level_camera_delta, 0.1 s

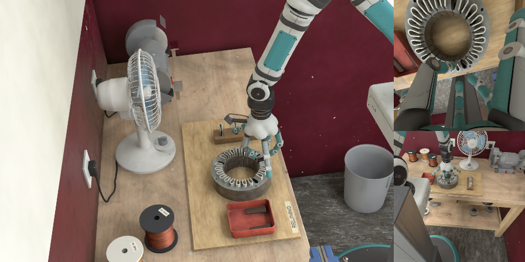R 100 1169 1203, 0 100 -1, 91 0 40, 37, tips 0 -26 147, 113 -37 129, 15 21 147, -16 21 146, -113 -37 129. Camera 1288, -6 66 75, 100 9 0

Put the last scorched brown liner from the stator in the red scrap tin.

R501514512501508499501t500500500i500501501m500501500r501499500l500500501
